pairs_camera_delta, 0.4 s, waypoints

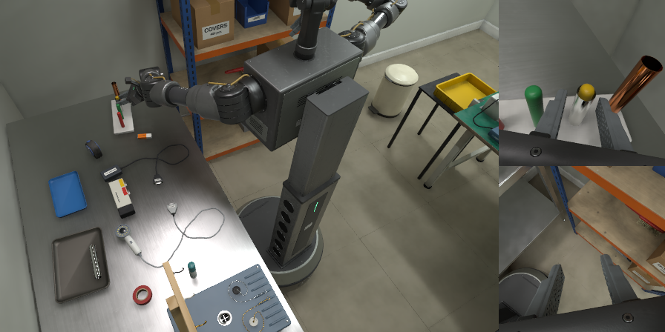R 202 -633 1643, -59 37 72, 16 -82 55, 46. L -605 -308 1656, -88 27 39, 2 -80 60, 37. Base. Camera 1244, 5 -60 -80

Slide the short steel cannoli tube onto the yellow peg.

R: position x=+0 y=+0 z=+0 | L: position x=+42 y=-29 z=-38 rotation rx=-0.3 ry=+4.0 rz=-2.9 | base forward=+0 left=+0 turn_left=+0.0
